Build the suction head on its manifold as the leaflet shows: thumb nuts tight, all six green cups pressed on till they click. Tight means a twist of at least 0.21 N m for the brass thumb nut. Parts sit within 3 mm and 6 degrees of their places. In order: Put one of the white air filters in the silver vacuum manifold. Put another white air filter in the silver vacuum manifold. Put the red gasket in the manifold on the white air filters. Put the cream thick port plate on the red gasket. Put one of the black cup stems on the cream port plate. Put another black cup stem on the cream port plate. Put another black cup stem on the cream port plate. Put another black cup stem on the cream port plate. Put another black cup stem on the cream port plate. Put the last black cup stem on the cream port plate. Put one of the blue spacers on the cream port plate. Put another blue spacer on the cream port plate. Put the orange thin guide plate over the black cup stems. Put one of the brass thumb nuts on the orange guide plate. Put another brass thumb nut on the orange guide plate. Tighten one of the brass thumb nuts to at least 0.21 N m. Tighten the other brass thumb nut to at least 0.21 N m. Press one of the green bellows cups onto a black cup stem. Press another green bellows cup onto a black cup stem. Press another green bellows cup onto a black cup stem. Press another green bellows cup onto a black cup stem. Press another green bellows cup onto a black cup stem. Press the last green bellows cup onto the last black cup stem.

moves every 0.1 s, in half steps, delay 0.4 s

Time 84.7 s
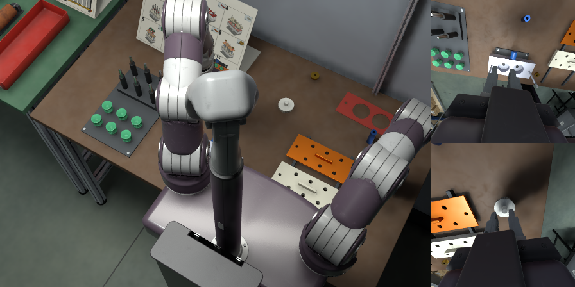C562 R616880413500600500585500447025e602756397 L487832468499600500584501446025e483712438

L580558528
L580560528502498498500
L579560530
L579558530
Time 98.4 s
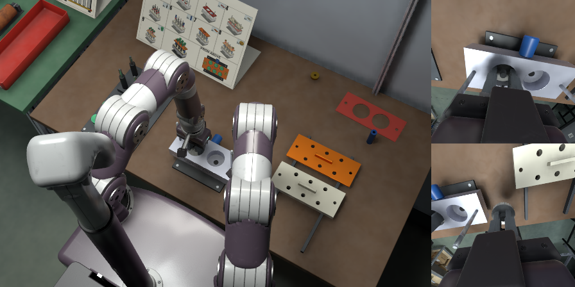C562 R518863419500600500585500447012e514742390 L476875446500600501585500447025e466751431

R493474503 L498432502
R487448505 L495406503
R480424508 L490392510
R475410511 L482392516
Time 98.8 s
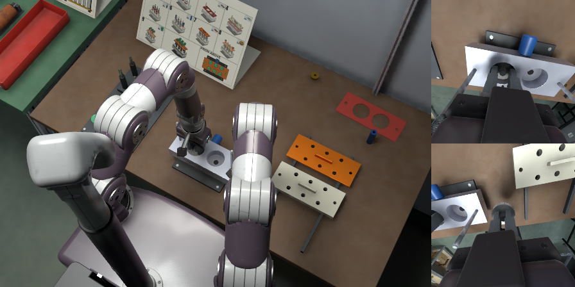C562 R518863419500600500585500447012e514742390 L476873446501600501585500447025e465749431

R474402515 L471402530
R469408520 L459418544
R449442534 L443456561
R430480548 L433496571
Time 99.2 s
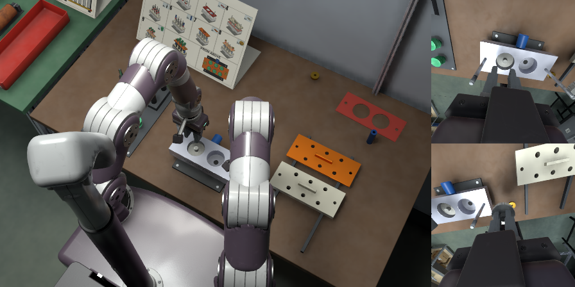C562 R514851421500600501585500447012e512734387 L474853448501600501585500447025e461734426

R427516549 L433530571
R439540542 L441548561500500502500
R459568526 L458546542
R475588513 L473534527
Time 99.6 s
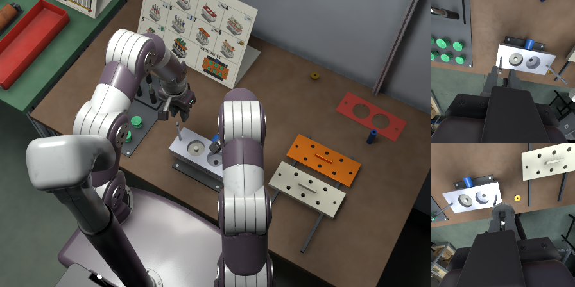C562 R506835426501600500585500447012e507724381 L464840458501600501585500447025e451723424

R485594505 L487518511
R487586505
R489570504502502500500
R491550502
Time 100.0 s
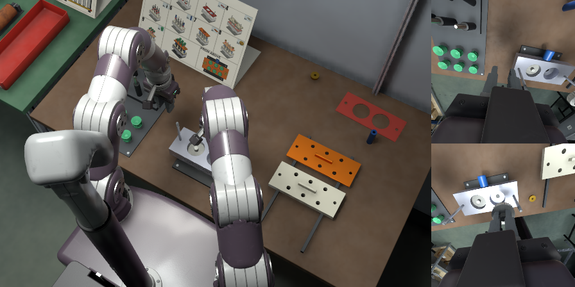C562 R494849435501600499585499447012e498738390 L453850471500600500585499447025e443733435

R496526501
R500508498
hold
hold
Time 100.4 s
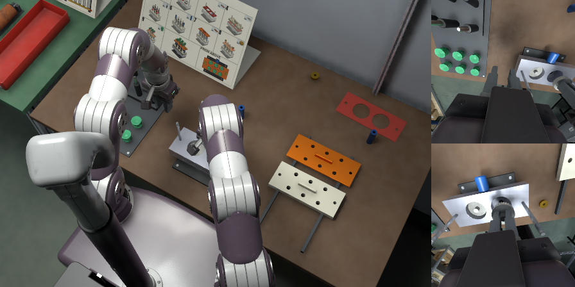C562 R491863436500600499585499447012e496749394 L452850471500600500585500447025e443734436

hold
hold
hold
hold
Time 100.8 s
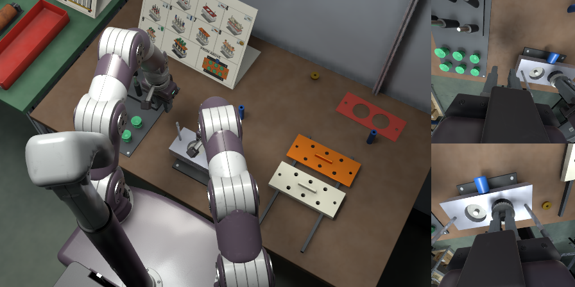C562 R491865436500600500585500447012e496752395 L452850471500600500585500447025e443734436

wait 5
R501500496502500500500
R500504498
R500508500502500500500
R500510500
R500510498502500500500
R500510498
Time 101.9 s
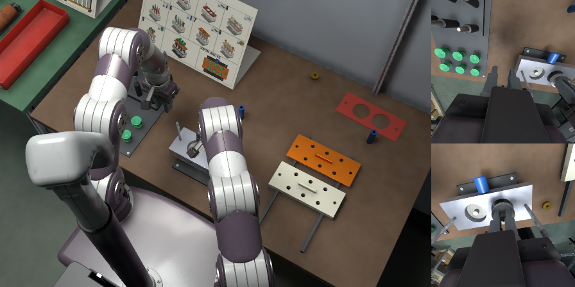C562 R491866436500600500585500447012e496752395 L452851471500600500585500447025e443734436

R501510496
R501510496
R500506498
hold
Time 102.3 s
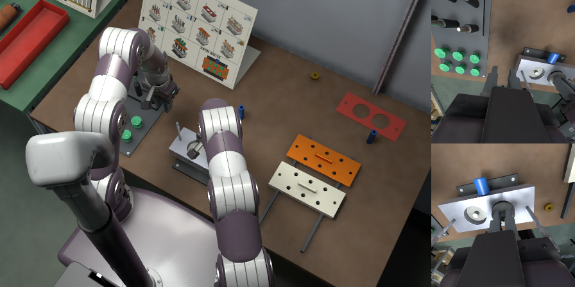C562 R491868437500600501585501447012e496754395 L452851471500600500585500447025e443734436

hold
R501514496
R501528496
R502528498
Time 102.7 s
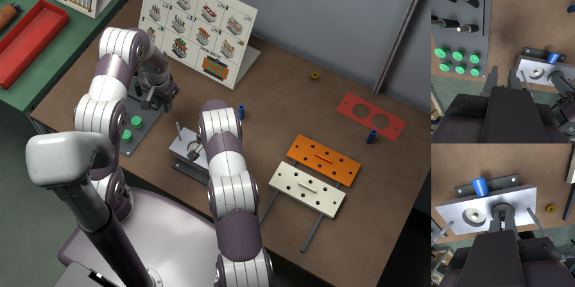C562 R491870437500600501585501447012e496756396 L452851471500600500585500447025e443734436

R502520500
R500510498
hold
hold
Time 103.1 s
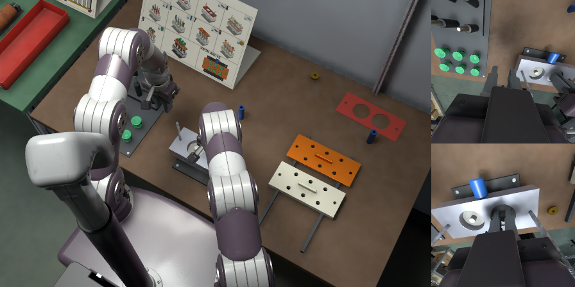C562 R491874437500600501585500447012e496759396 L452850471500600500585500447025e443734436

R501500496500500502514
R501500496500500502513
hold
hold
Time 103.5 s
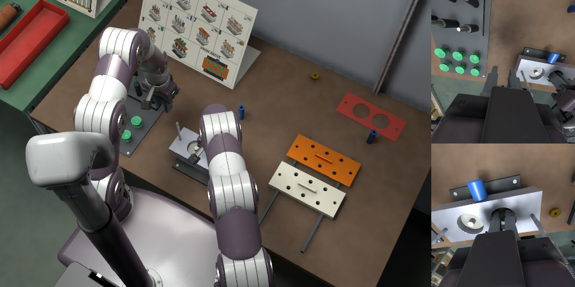C562 R491876437500600501585501447012e496761397 L452850471500600500585500447025e443734436

R500496498
hold
R500488498
R500470498
R503442497
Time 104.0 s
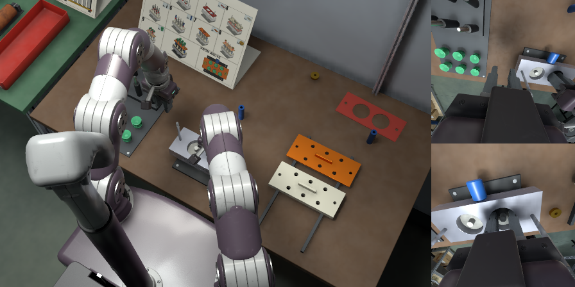C562 R491876437499600501585501447025e496761397 L452851471500600500585500447025e443734436

R507412495
R515394495500500498500
R524388495
R536398494498502500500
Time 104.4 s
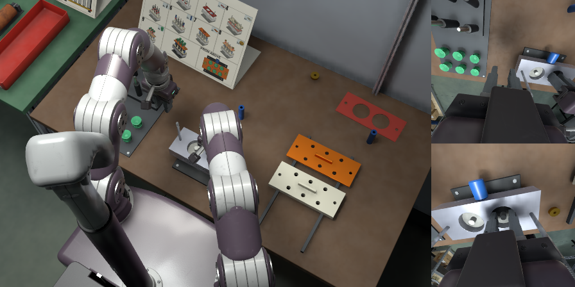C562 R491873437499600501585501447025e496759396 L452851471500600500585500447025e443734436

R551414493
R567456493
R584512492498502500500
R592550492498504500500
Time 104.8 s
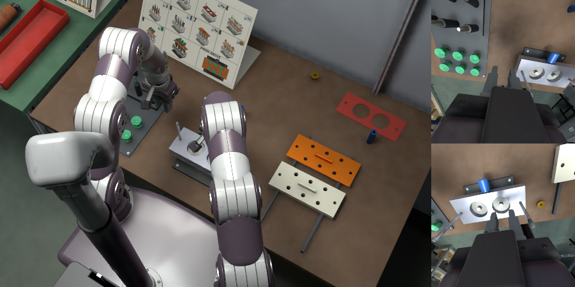C562 R494853437500600502585501447025e498741391 L452851471500600500585500447025e443734436

R592564492
R592568490
R592568490500502498500
R590566490500504498500
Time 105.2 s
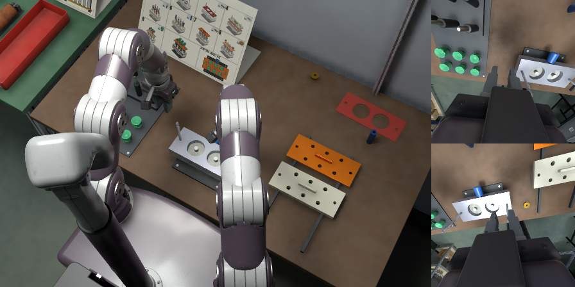C562 R510846436499600501584501445025e510737390 L452850471500600500585500447025e443734436

R590568490
R590566492500502498500
R588564493500502500500
R575554494
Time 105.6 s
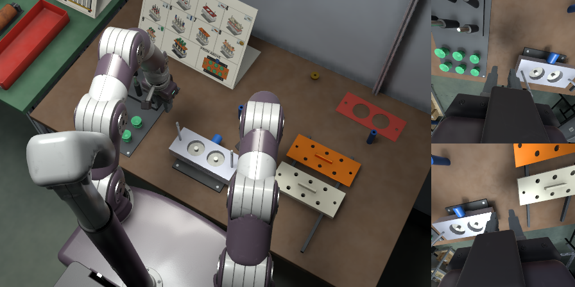C562 R529860435499600500583501444025e522749393 L452851471500600500585500447025e443734436

R555540492502502498500
R534524493
R515510497
hold
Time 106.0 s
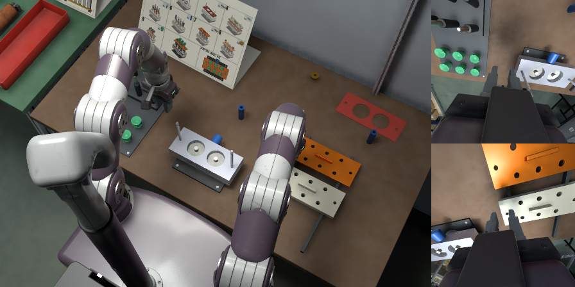C562 R546872434499600500582500442025e532760393 L452850471500600500585500447025e443734436

hold
hold
hold
hold
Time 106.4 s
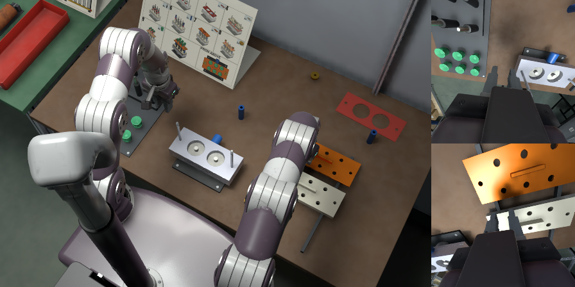C562 R554879433499600500581501442025e537767392 L452850471500600500585500447025e443734436

B505498500
B513495500
B522490500
B531486500
B539483501
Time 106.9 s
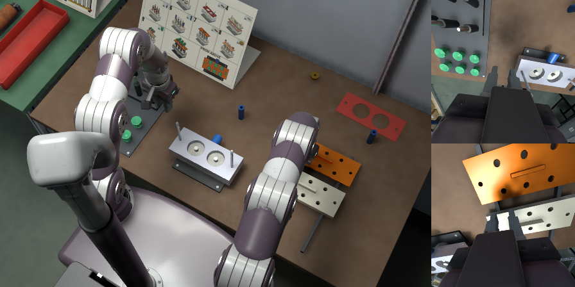C562 R554879433500600500581500442025e537767392 L452850471500600500585500447025e443734436

B546481501
B551478500
B555476500
B558475501
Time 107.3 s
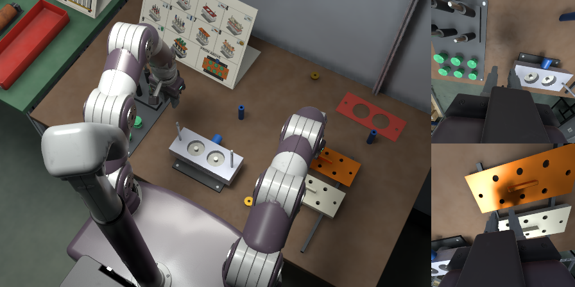C562 R561878438500600501581500442025e545767398 L460850476500600501585500447025e451734441

B559475501
B559475500
B556476500
B553477500
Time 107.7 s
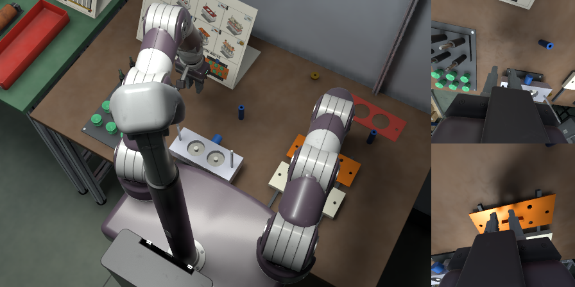C562 R583879453500600500581500442025e569767415 L481851492500600500585500447025e475734458

B547480500
B541482501
B533486501
B525489500
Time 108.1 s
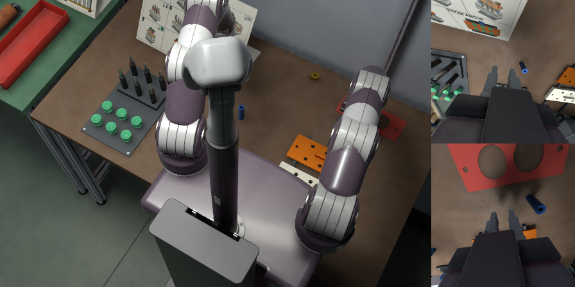C562 R603879467500600500581501442025e585767426 L501851505500600500585500447025e492734469

B516493500
hold
hold
hold
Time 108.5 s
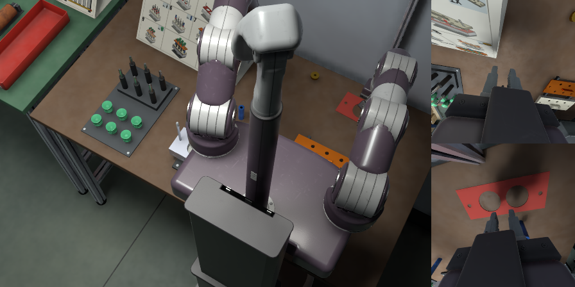C562 R619879478500600500582501442025e601766437 L517851516500600500585500447025e507734480

R494510499 B500500500
R496524499
R498528500
R496522499500502500500
